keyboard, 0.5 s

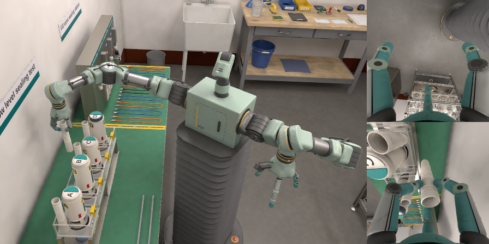R -545 1076 1251, -6 99 11, -84 -11 54, 25, tips 0 -19 144, 18 11 145, -18 11 145. L 376 921 780, 0 100 0, -64 0 77, 142, tips 0 82 147, 71 -41 147, -71 -41 147. Base. Camera 1447, 3 63 78, 100 -5 0

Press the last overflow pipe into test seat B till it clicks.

R> d23 r14 s116 q8 z15 index -1 1 0
